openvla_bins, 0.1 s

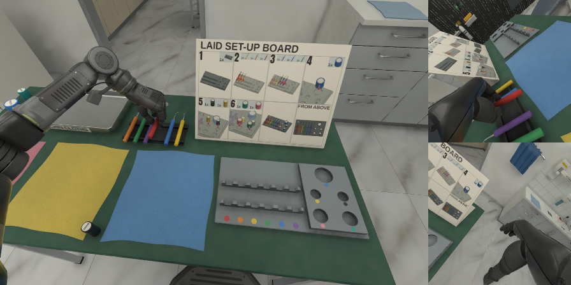R 493 -57 363, 0 62 78, 10 -78 62, 96, tips 15 -12 123, 21 106 124, 4 106 125, -13 107 122, -28 104 102. L -183 -58 635, 0 62 78, -99 -8 7, 0, tips 15 -42 123, 17 -52 124, 6 -45 63, -10 -43 56, -22 -41 51. Base. Head 6 49. Camera 516, -1 -62 -78

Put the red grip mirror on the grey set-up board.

128 128 128 128 128 128 255 128 128 128 128 128 128 128 128 128 128 128 128 128 128 128 129 130 127 128 128 128 0 128 128 128 128 128 128 128 128 128 128 128 128 128 128 128 128 128 128 128 128
